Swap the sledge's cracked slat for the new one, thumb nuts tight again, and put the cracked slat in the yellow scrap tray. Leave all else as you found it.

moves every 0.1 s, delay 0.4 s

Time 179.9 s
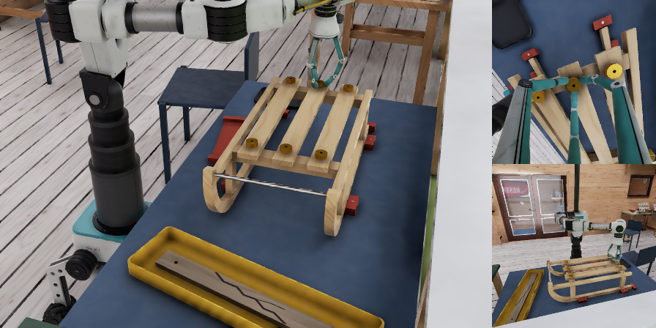C533 R556681638500600500519500402023t500482698i515509699m485510699e490613578

R500498501500570500500
R500498502500570500500
R499499502500570500500
R499499502500570500500
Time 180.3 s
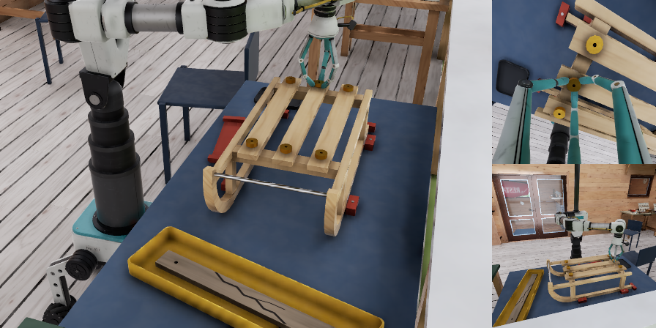C533 R556681638500600500437500422023t500482698i515509699m485510699e490613578

R499498501500570500500
R500498501500570500500
R500498501499570500500
R500499502499570500500
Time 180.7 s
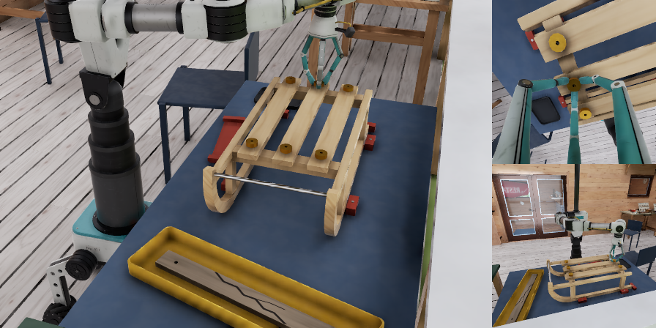C533 R556682638500600500401500489023t500482698i515509699m485510699e490612578

R500499502499570500500
R500499501500570499500
R500498501500568499500
R500498501500563499500
